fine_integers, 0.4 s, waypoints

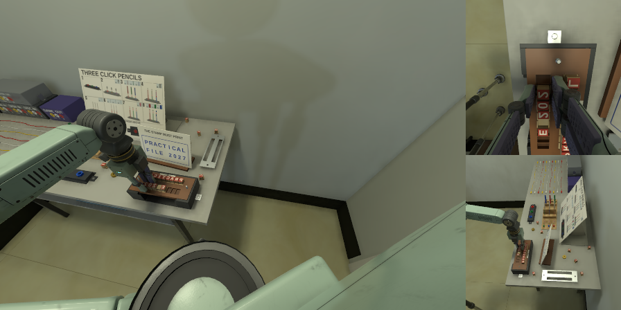R 625 118 859, 0 0 -100, 82 -57 0, 24. Base. Camera 228 -32 1344, 61 -27 -75, -41 -91 0
62522,11820,85855,-27840,-14504,52,2418,0,0,0

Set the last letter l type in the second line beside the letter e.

63047,9968,90080,-28088,-13863,104,3015,-6,-12,-1
